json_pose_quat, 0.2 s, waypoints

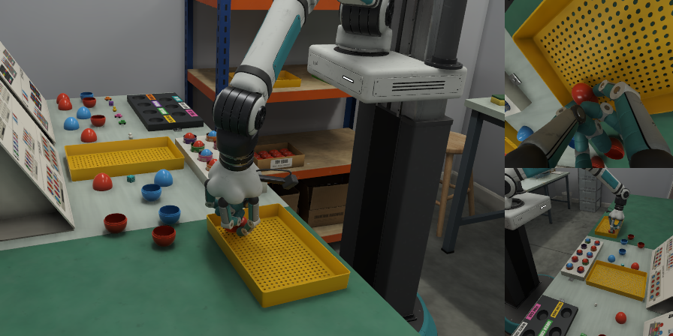R 533 396 31, -7 -26 -96, 98 18 -12, 20, tips 0 29 98, 21 -6 148, 5 -12 114, -6 -11 115, -21 -5 147. Camera 815 1249 527, -32 -86 -39, -94 33 5
{"arm": {"position": [0.533, 0.396, 0.031], "rotation": [0.055, 0.627, 0.767, -0.125], "gripper": 0.020, "thumb": [0.000, 0.029, 0.098], "index": [0.021, -0.006, 0.148], "middle": [0.005, -0.012, 0.114], "ring": [-0.006, -0.011, 0.115], "little": [-0.021, -0.005, 0.147]}}

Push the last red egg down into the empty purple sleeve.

{"arm": {"position": [0.531, 0.390, 0.056], "rotation": [0.063, 0.637, 0.758, -0.124], "gripper": 0.022, "thumb": [0.000, 0.028, 0.100], "index": [0.005, -0.005, 0.140], "middle": [-0.008, -0.013, 0.102], "ring": [0.008, -0.013, 0.103], "little": [-0.004, -0.004, 0.139]}}
